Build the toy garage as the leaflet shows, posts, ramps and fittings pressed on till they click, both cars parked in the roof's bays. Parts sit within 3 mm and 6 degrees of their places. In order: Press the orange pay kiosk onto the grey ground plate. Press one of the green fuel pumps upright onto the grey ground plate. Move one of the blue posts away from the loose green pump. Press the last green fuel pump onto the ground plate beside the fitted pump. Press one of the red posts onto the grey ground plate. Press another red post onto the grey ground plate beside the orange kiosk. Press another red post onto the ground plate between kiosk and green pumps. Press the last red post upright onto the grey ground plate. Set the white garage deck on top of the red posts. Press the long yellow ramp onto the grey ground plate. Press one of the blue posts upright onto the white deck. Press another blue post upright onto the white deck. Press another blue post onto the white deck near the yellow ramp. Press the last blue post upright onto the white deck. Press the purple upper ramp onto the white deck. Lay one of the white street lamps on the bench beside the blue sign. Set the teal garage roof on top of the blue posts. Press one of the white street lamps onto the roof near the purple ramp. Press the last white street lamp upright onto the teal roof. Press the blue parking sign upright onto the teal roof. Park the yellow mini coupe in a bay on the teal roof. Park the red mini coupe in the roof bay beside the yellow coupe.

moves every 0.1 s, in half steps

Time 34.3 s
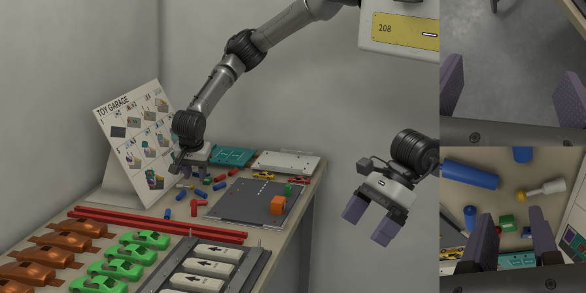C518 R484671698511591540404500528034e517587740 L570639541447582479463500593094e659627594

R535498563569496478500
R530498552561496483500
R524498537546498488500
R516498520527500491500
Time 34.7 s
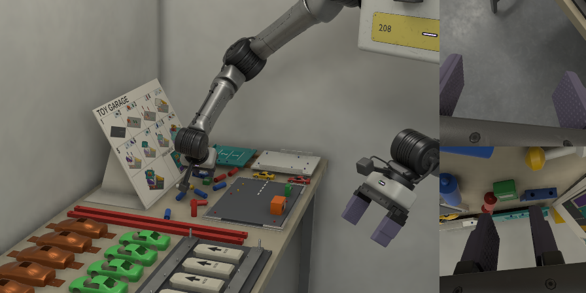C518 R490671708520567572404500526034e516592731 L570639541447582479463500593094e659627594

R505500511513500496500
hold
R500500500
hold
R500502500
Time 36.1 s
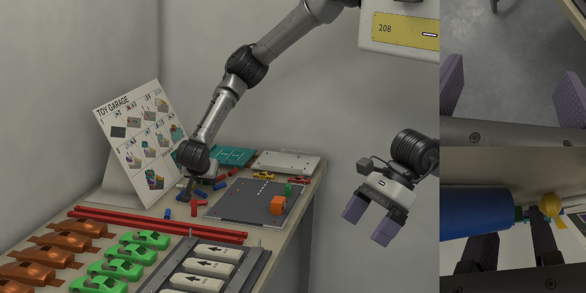C518 R491678708520564574404500526034e518597727 L570639541447582479463500593094e659627594

hold
hold
hold
hold
hold
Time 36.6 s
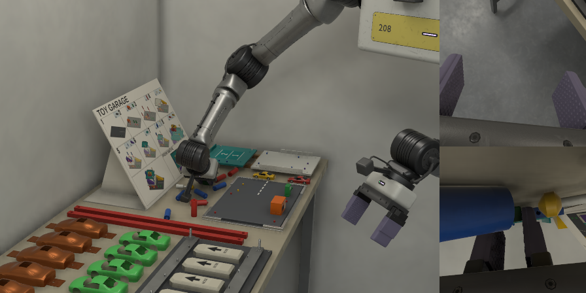C518 R491678708520564574404500526021e518597727 L570639541447582479463500593094e659627594

hold
hold
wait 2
R500490500
R502480500
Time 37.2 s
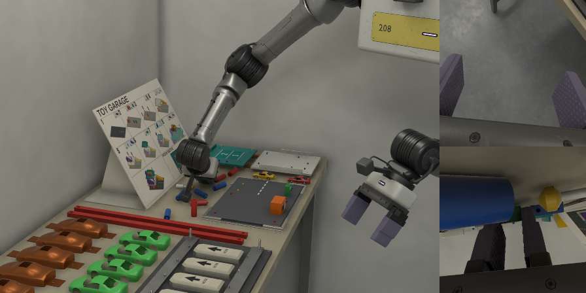C518 R491677708520564574404500526021e518596727 L570639541447582479463500593094e659627594

R506468499494494501500
R512460498488488502500
R527464495475476503500
R541474491465464504500
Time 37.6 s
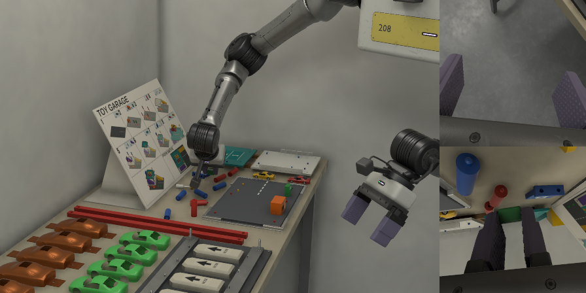C518 R495669707508575566401500512021e518590737 L569639541447582479463500593094e659627594

R554486487453456502500
R561494481446450497500
R565496480445446491500
R567496480445446487500
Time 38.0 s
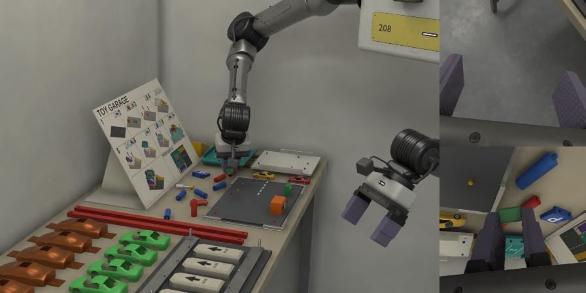C518 R509667703492594532403500474021e519576752 L570639541447582479463500593094e659627594

R569496480448448481500
R573494481449446475500
R575494481451446470500
R575492483456446466500
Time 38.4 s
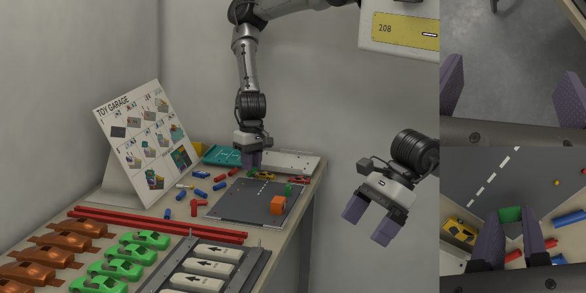C518 R525665699506600494422501438021e519563759 L570639541447582479463500593094e659627594

R572492485460450465500
R570492487464452463500
R566492490470454462500
R563494492475454461500
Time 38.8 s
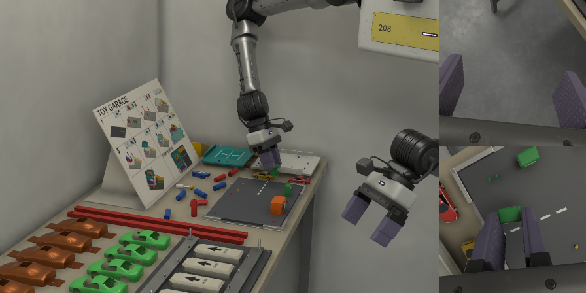C518 R538663696534592478445501416021e518559760 L570639541447582479463500593094e659627594

R559502493481458461500
R549514494486468468500
R533524496491478479500
R514534498495488489500e504536484
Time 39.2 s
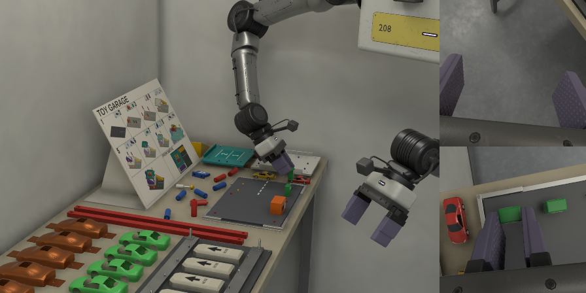C518 R549667695560577480469500405021e519567757 L570639541447582479463500593094e659627594

R504534500
R500524500
R502512500500500500500
R500504502
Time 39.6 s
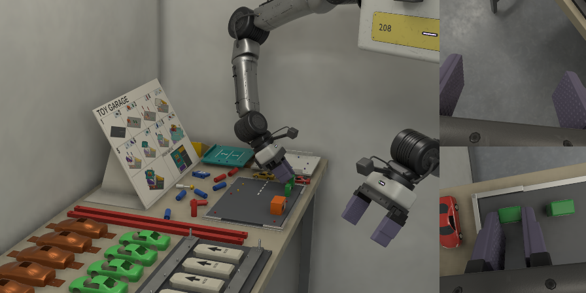C518 R550671695561577480469500405021e520572755 L570639541447582479463500593094e659627594

hold
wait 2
R500504498
R500506500500500498500
R500506500
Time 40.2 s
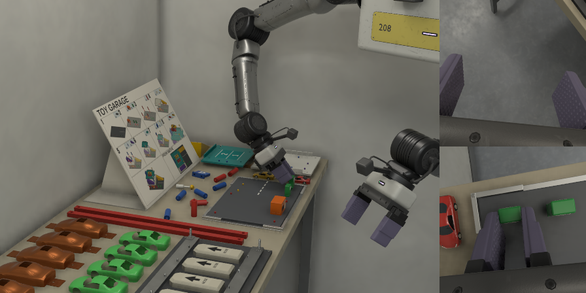C518 R550672695562576480469500405021e520572755 L570639541447582479463500593094e659627594

R500506500
R500506500
R500508500
R502512498
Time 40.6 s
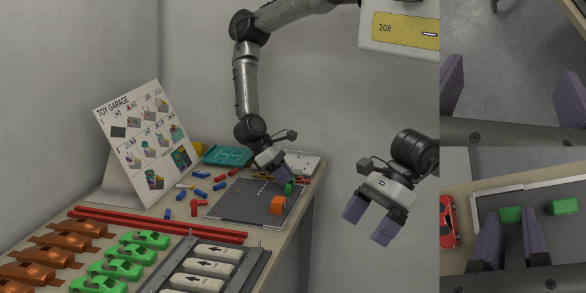C518 R550673695562576480469500405021e520574755 L570639541447582479463500593094e659627594

R504514499
R506518497
R506524497
R506526497
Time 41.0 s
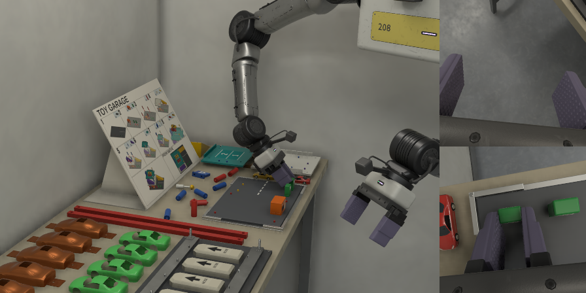C518 R550674695563575480470500405021e521575754 L569639542447582479463500593094e659627594

R506522497
R504512499
R502502498
R500500500
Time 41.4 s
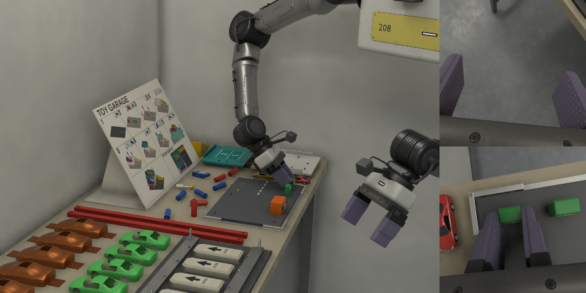C518 R550674695563575480470500405021e521575754 L570639541447582479463500593094e659627594

hold
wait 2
R498500500500500502510
hold
hold
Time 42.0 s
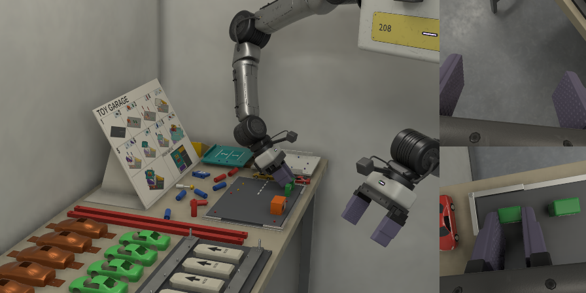C518 R550674695562576480470500405021e521574754 L570639541447582479463500593094e659627594

hold
hold
hold
hold
hold
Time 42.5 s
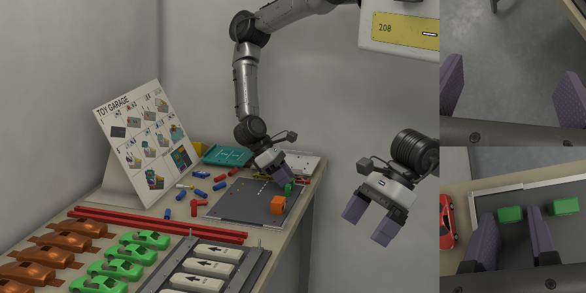C518 R550674695562576480470500405031e521574755 L570639541447582479463500593094e659627594

R500492500
R500482500
R493470495502500502500
R482462486501500506500
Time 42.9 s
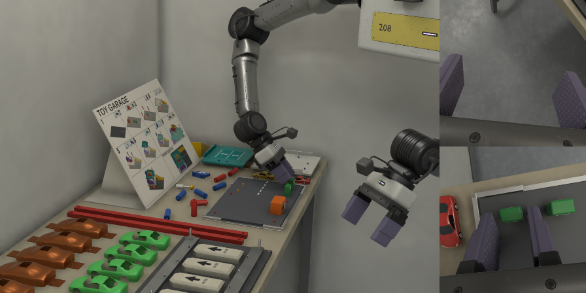C518 R549670695561577481470500405031e520571755 L570639541447582479463500593094e659627594

R459464471502498512500
R439470458506498517497
R420480444507498523500
R407490436509498527500
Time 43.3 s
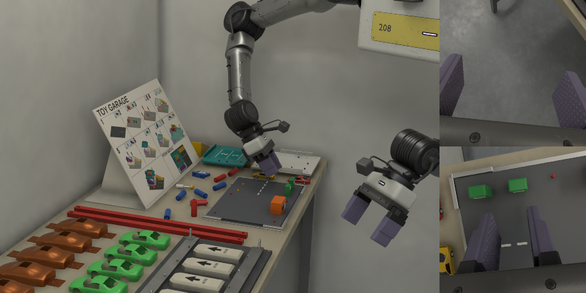C518 R539664688553583484471500404031e516569753 L570639541447582479463500593094e659627594

R402496431508498529500
R400496429508498529500
R400496431508498529500
R400496431508496531500
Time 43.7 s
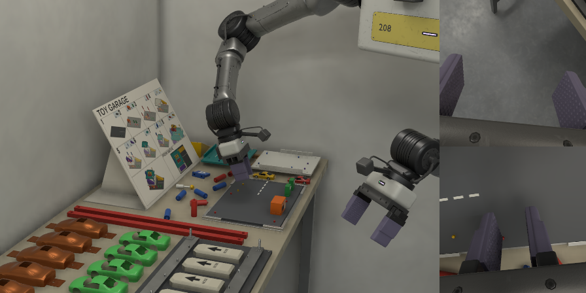C518 R514663671531595491472500404028e512576744 L570639541447582479463500593094e659627594

R400494431508496531500
R402494431506498529500
R409500438507498527500
R420506446507498525500
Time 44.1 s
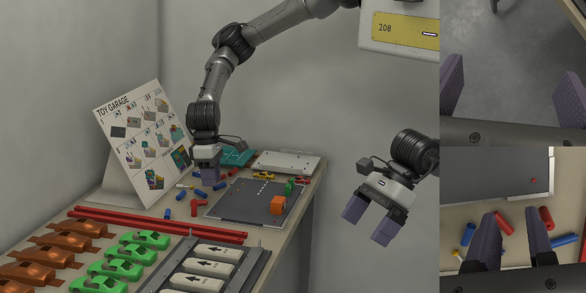C518 R493662657510599497474500403028e508582730 L570639541447582479463500593094e659627594

R442512461504498519500
R463518475502498512500
R483520490
R496514498
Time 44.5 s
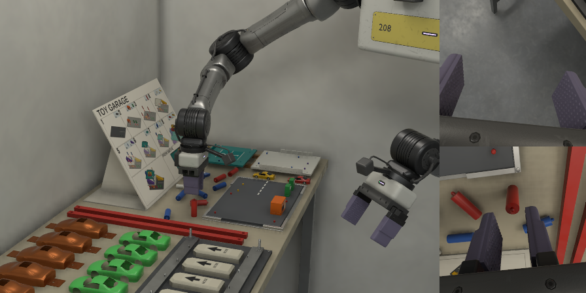C518 R483665650500600500475500403028e507586722 L570639541447582479463500593094e659627594

R500508500
hold
hold
hold
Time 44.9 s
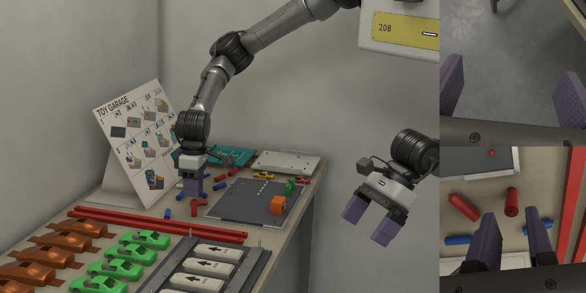C518 R483666650500600500475500403028e507586721 L570639541447582479463500593094e659627594

R500500500500494502500
R500500500500490502500
R502500500500488500500
R502500500500486500500
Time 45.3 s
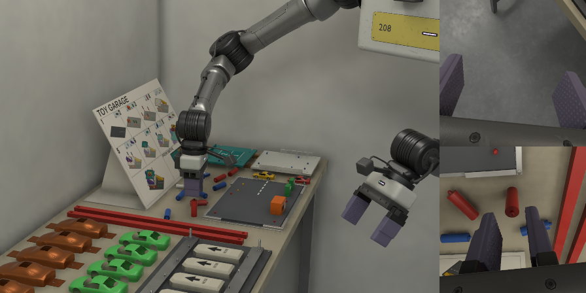C518 R483666650500600500481500402028e507586721 L570639541447582479463500593094e659627594

R500500500500486500500
R500500500500488500500
hold
hold
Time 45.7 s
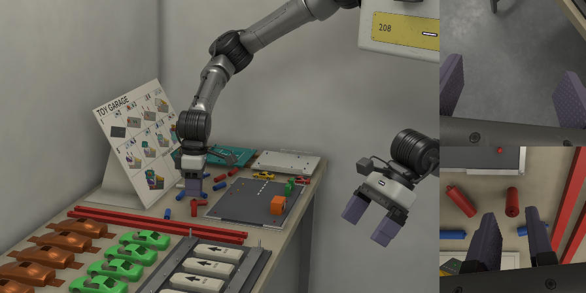C518 R484666650499600500490500401028e506586721 L570639541447582479463500593094e659627594

R500510500500496500500
R500524500500494498500
R502540502500492498500
R502548502500490500500
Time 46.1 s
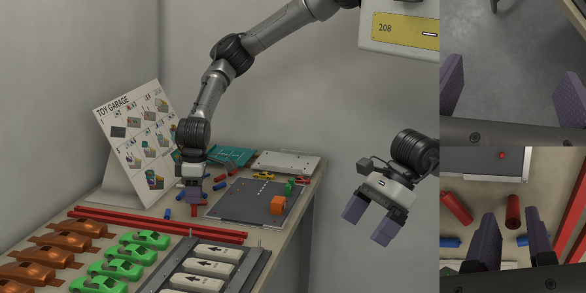C518 R484672651500600500495500400028e507588720 L570639541447582479463500593094e659627594

R502544500500492500500
R500536498500494500500
R500524500
R500514500
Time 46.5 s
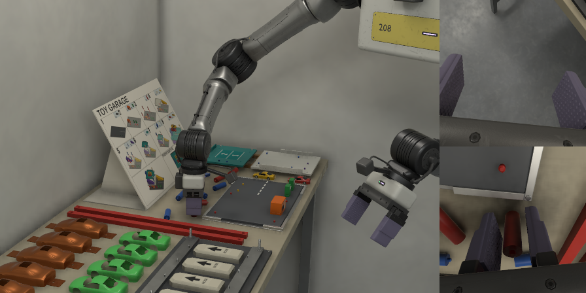C518 R484679650500600500499500400028e509591716 L570639541447582479463500593094e659627594

R500506502
hold
R500500500500500500472
hold
hold
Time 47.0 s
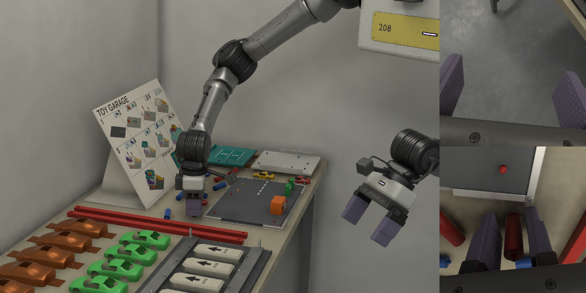C518 R484680651500600500498500400025e509592716 L570639541447582479463500593094e659627594

hold
hold
hold
hold
hold
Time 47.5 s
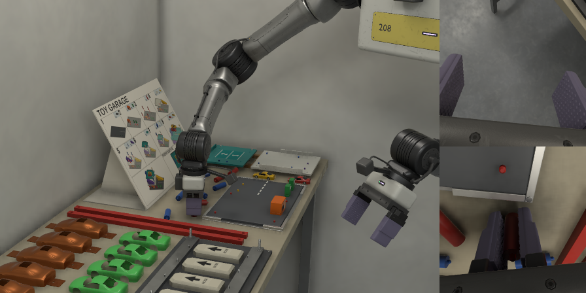C518 R484680651500600500498500400015e509592716 L570639541447582479463500593094e659627594

R500492500
R502480500
R510468499500502500500
R522462499e490480519
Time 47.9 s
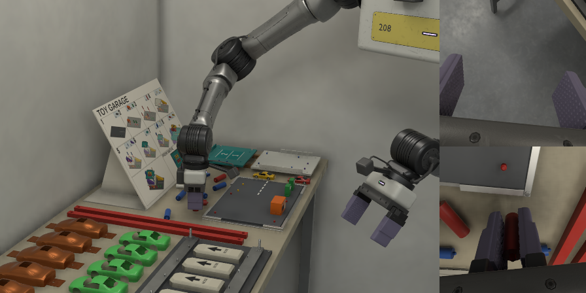C518 R485674650500600500498500400015e508590718 L570639541447582479463500593094e659627594

R541470497500502500500
R551482496500504500500
R551500496
R541514497
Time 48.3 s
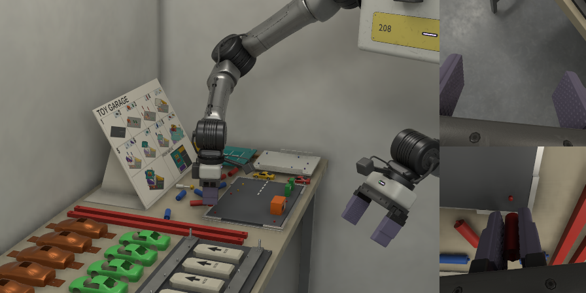C518 R496672650500600500496500400015e508588721 L570639541447582479463500593094e659627594

R522516499
R508514499
R502508500500502500500
hold
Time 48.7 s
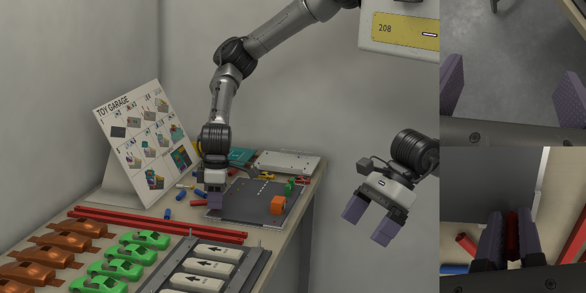C518 R498674649500600500495500400015e510590721 L570639541447582479463500593094e659627594

hold
R498500500
hold
R498502500
R500504500500500498500
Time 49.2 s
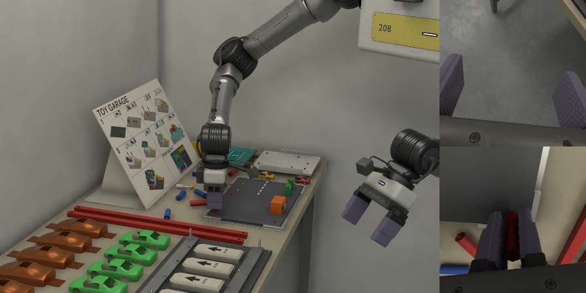C518 R497674649500600500495500400015e510590721 L570639541447582479463500593094e659627594

R500506500
R500506500
R500506500
R500508500
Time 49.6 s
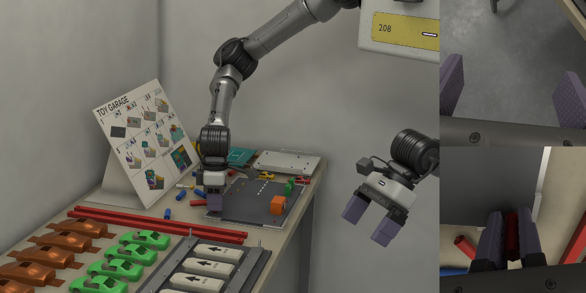C518 R497676649501600500495500400015e510591720 L570639541447582479463500593094e659627594

R500512500
R498518500
R498524500
R500530500
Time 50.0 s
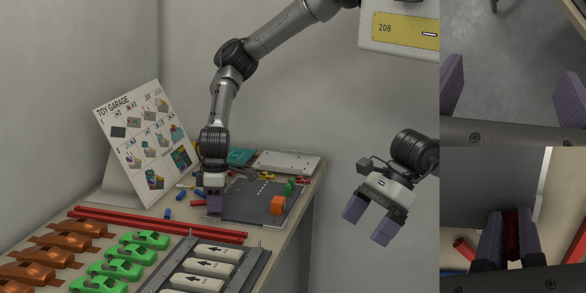C518 R497677649502600500495500400015e510591720 L569639542447582479463500593094e659627594

R500532500
R498528500
R500516500
R500504500
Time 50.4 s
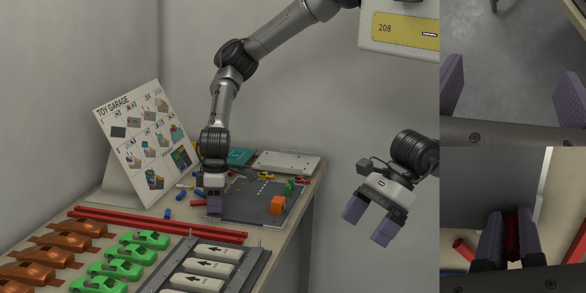C518 R497677649501600500495500400015e510592720 L570639541447582479463500593094e659627594

R500500500
hold
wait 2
R498500500500500500510
hold
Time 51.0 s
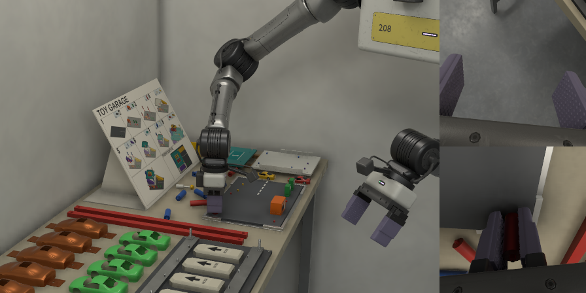C518 R497677649501600500495500400015e510591720 L570639541447582479463500593094e659627594

hold
hold
hold
hold
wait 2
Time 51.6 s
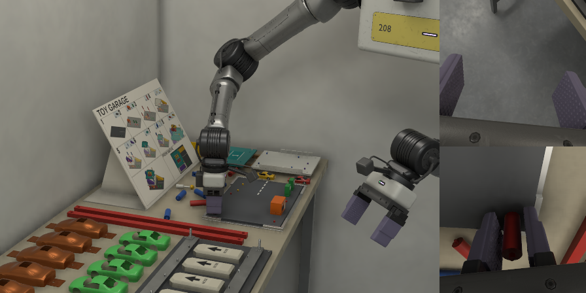C518 R497677650501600500495500400025e510591720 L570639541447582479463500593094e659627594

R500492500
R502480500
R500462502
R498446502
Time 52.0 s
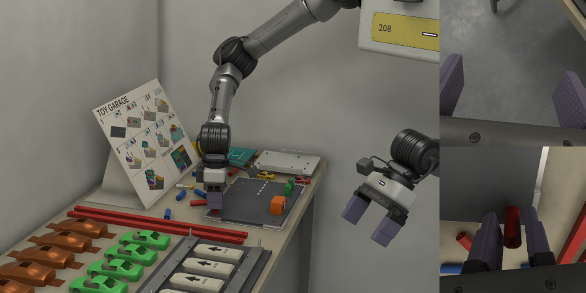C518 R497672650501600500495500400025e509589722 L570639541447582479463500593094e659627594

R498434502500500502500
R498430504500498504503
R493444511500496516500
R486466518502492531500
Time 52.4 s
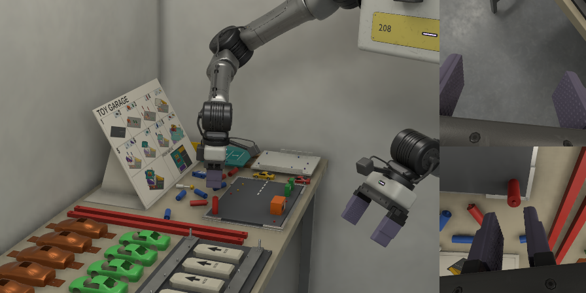C518 R496658651495600500497500400025e506583727 L569639541447582479463500593094e659627594

R480494532501490544500
R473516539499486558500
R469526542498484566500
R469528542495484570500
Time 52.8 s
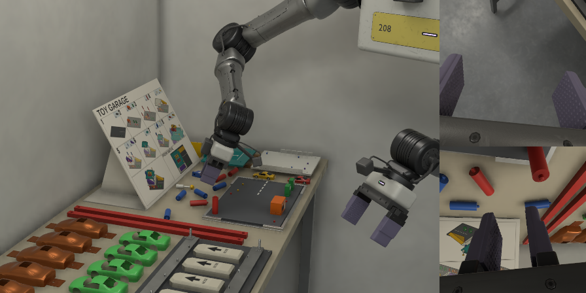C518 R491660659455589497506500400028e510582733 L570639541447582479463500593094e659627594

R471530541492484565500
R475534537491486557500
R483532526495488544500
R490530515496492530500
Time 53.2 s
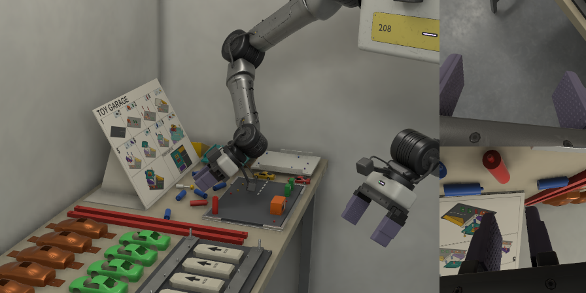C518 R486666666425565488516500401028e516588737 L570639541447582479463500593094e659627594

R495524507
R500516504500500504500
hold
R500502500
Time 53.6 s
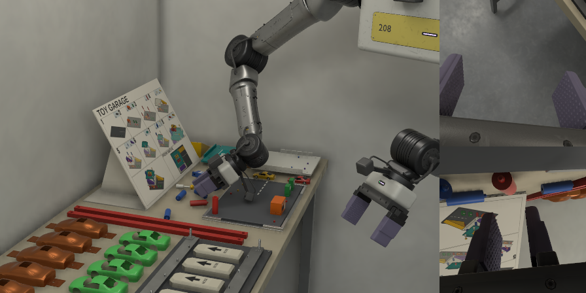C518 R485670667419557485518500402028e518590736 L570639541447582479463500593094e659627594

hold
hold
R500508500
R500518500
R502528500
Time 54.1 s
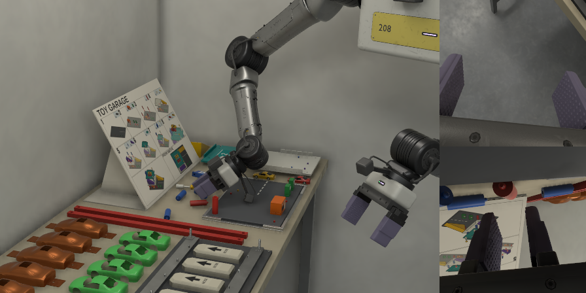C518 R485671667419557485518500402028e518592735 L570639541447582479463500593094e659627594

R502532500
R502524500498498500500
R502514500
R500504502500500500500
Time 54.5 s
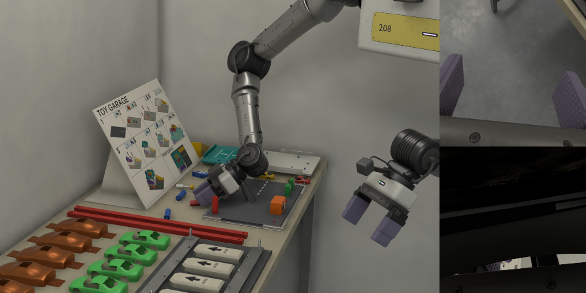C518 R485677667420557484519499402028e520594734 L570639541447582479463500593094e659627594

hold
hold
R498500500500500500472
hold
hold
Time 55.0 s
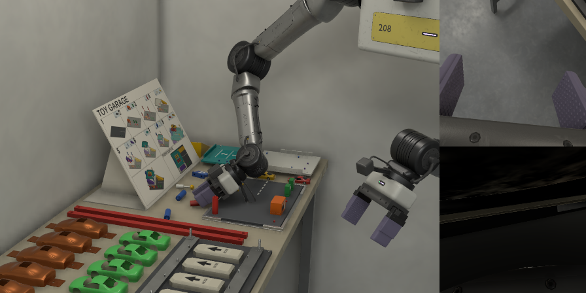C518 R485677667420557484519500402028e520594734 L570639541447582479463500593094e659627594

hold
hold
hold
hold
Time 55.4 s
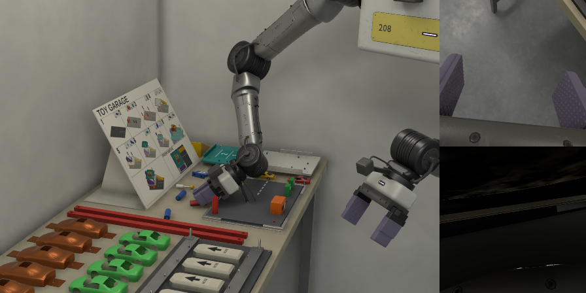C518 R485677667420557484519500402014e520594734 L570639541447582479463500593094e659627594

hold
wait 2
R500492500
R500480500
R500462500
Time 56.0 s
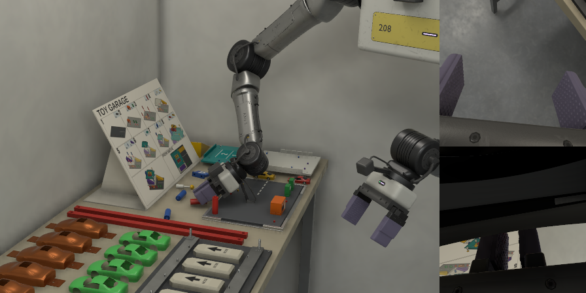C518 R485676667420557484519500402014e519593735 L570639541447582479463500593094e659627594

R500446500
R502432498500500498500
R504426497500500496500
R514442488504500484500
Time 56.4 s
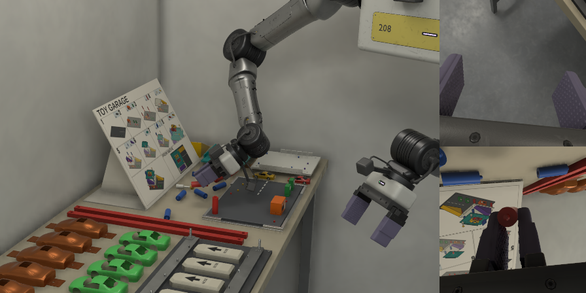C518 R486661667421559485519500402014e516585740 L570639541447582479463500593094e659627594

R529464477506500470500
R551490466510500453500
R566512458514498439500e477496471
R575522451513498431500
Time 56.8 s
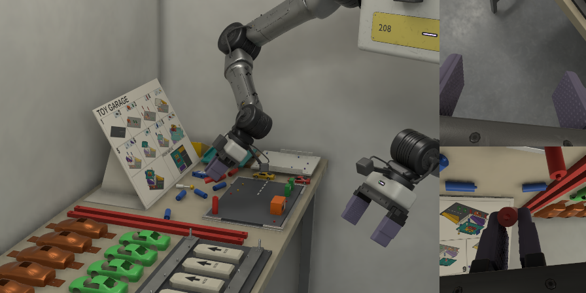C518 R494657662439579488519500402014e512582737 L570639541447582479463500593094e659627594

R579524451515500429500
R581524452515498427500
R581524450515498425500
R581520450515500425500
